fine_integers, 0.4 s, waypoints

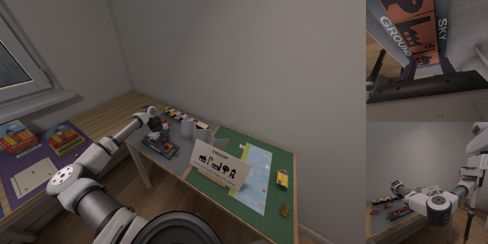R 698 35 32, -25 -30 -92, 76 -65 1, 55. Base. Camera 254 -9 588, 75 -9 -65, -11 -99 0
69843,3482,3191,26513,12238,-5318,5483,0,0,0

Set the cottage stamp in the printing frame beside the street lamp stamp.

69870,3472,3050,26518,12244,-5308,7183,-4,-3,0
